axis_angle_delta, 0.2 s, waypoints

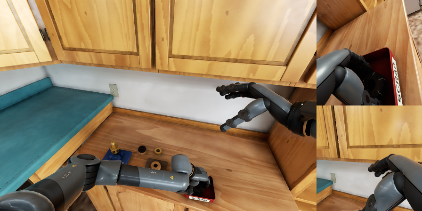R 478 -46 514, 19 75 -64, 92 9 38, 96, tips 17 -13 122, 29 106 123, 6 107 125, -18 107 121. L 518 -50 20, 0 0 -100, -56 83 0, 51, tips 16 -11 124, 27 -80 125, 6 -77 125, -14 -43 56. Base. Camera 134 28 723, 79 26 -55, 31 -95 0

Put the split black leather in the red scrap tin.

right position: 0.0 0.0 0.0
left position: 0.0 0.0 0.7; rotation: 0.62 0.59 0.52 0.1; gripper: 5.4; thumb: -0.1 0.2 0.0; index: 0.0 -0.2 0.0; middle: 0.0 -0.2 0.0; ring: 0.0 0.0 0.0
base: 0.0 0.0 0.0
